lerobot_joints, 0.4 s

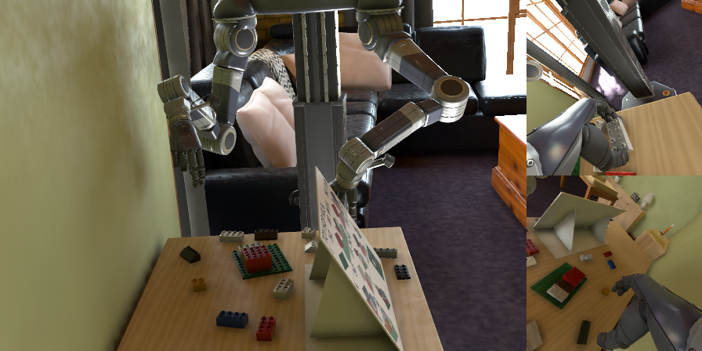R joints 44 21 -29 109 34 -96 -30, 458 -248 232, 1 0 -100, 88 47 0, 77, tips 15 1 124, 24 92 125, 6 93 125, -10 41 66, -21 39 60. L joints 40 57 -105 77 96 -81 -111, 342 120 74, 0 0 -100, 86 51 -1, 57, tips 15 -10 124, 24 -83 125, 6 -83 125, -10 -40 58, -21 -40 53. Torso joints 650. Base. Camera 2009 310 777, -92 -22 -32, -21 97 -8
{"right_j1.pos": 44.5, "right_j2.pos": 20.7, "right_j3.pos": -28.8, "right_j4.pos": 109.5, "right_j5.pos": 34.0, "right_j6.pos": -95.6, "right_j7.pos": -29.8, "right_grip.pos": 80, "right_thumb_x.pos": 15.2, "right_thumb_y.pos": 0.7, "right_thumb_z.pos": 124.0, "right_index_x.pos": 23.9, "right_index_y.pos": 92.1, "right_index_z.pos": 125.4, "right_middle_x.pos": 6.1, "right_middle_y.pos": 92.5, "right_middle_z.pos": 125.5, "right_ring_x.pos": -9.7, "right_ring_y.pos": 40.5, "right_ring_z.pos": 65.7, "right_little_x.pos": -21.2, "right_little_y.pos": 38.8, "right_little_z.pos": 59.6, "left_j1.pos": 39.7, "left_j2.pos": 57.3, "left_j3.pos": -105.1, "left_j4.pos": 77.0, "left_j5.pos": 96.4, "left_j6.pos": -81.3, "left_j7.pos": -111.3, "left_grip.pos": 60, "left_thumb_x.pos": 15.0, "left_thumb_y.pos": -10.5, "left_thumb_z.pos": 124.5, "left_index_x.pos": 23.5, "left_index_y.pos": -82.7, "left_index_z.pos": 125.2, "left_middle_x.pos": 5.9, "left_middle_y.pos": -83.2, "left_middle_z.pos": 125.0, "left_ring_x.pos": -9.7, "left_ring_y.pos": -40.4, "left_ring_z.pos": 58.0, "left_little_x.pos": -21.3, "left_little_y.pos": -39.7, "left_little_z.pos": 52.6, "t1.pos": 649.6, "forward.pos": 0.0, "left.pos": 0.0, "turn_left.pos": 0.0}

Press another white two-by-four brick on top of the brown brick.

{"right_j1.pos": 44.4, "right_j2.pos": 21.6, "right_j3.pos": -28.5, "right_j4.pos": 109.1, "right_j5.pos": 34.8, "right_j6.pos": -96.3, "right_j7.pos": -29.5, "right_grip.pos": 80, "right_thumb_x.pos": 15.3, "right_thumb_y.pos": 0.3, "right_thumb_z.pos": 124.0, "right_index_x.pos": 23.9, "right_index_y.pos": 91.9, "right_index_z.pos": 125.4, "right_middle_x.pos": 6.0, "right_middle_y.pos": 92.7, "right_middle_z.pos": 125.5, "right_ring_x.pos": -9.7, "right_ring_y.pos": 40.6, "right_ring_z.pos": 65.9, "right_little_x.pos": -21.0, "right_little_y.pos": 38.8, "right_little_z.pos": 59.2, "left_j1.pos": 35.6, "left_j2.pos": 52.5, "left_j3.pos": -100.8, "left_j4.pos": 83.6, "left_j5.pos": 88.9, "left_j6.pos": -61.4, "left_j7.pos": -72.5, "left_grip.pos": 44, "left_thumb_x.pos": 17.3, "left_thumb_y.pos": -46.2, "left_thumb_z.pos": 116.3, "left_index_x.pos": 22.0, "left_index_y.pos": -62.8, "left_index_z.pos": 122.3, "left_middle_x.pos": 5.5, "left_middle_y.pos": -65.4, "left_middle_z.pos": 121.1, "left_ring_x.pos": -9.7, "left_ring_y.pos": -41.3, "left_ring_z.pos": 56.9, "left_little_x.pos": -21.0, "left_little_y.pos": -40.2, "left_little_z.pos": 51.8, "t1.pos": 649.2, "forward.pos": 0.0, "left.pos": 0.1, "turn_left.pos": 0.0}
